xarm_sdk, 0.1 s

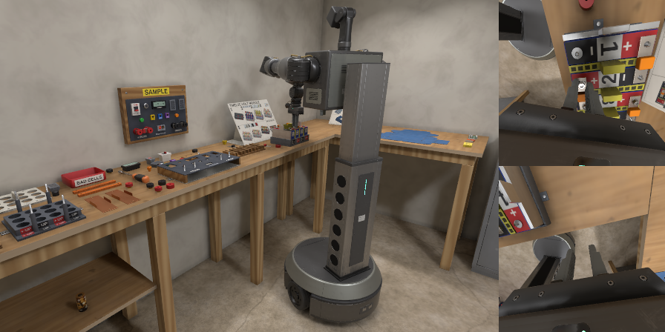R 501 -290 1033, 0 0 -100, 38 -92 0, 27. L 471 -32 979, 0 0 -100, 100 4 0, 14. Base. Camera -1140 1154 1321, 84 -44 -30, -46 -89 0
right.set_servo_cartesian([500.9, -290.2, 1033.0, -179.9, 0.0, 22.4])
right.set_gripper_position(207)
left.set_servo_cartesian([470.7, -31.9, 979.1, 180.0, 0.0, 92.1])
left.set_gripper_position(109)
base.move(0.0, 0.0, 0.0)

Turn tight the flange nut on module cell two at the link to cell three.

right.set_servo_cartesian([500.7, -290.1, 1032.7, -179.9, 0.0, 22.4])
left.set_servo_cartesian([470.1, -31.8, 975.0, 180.0, 0.0, 125.3])
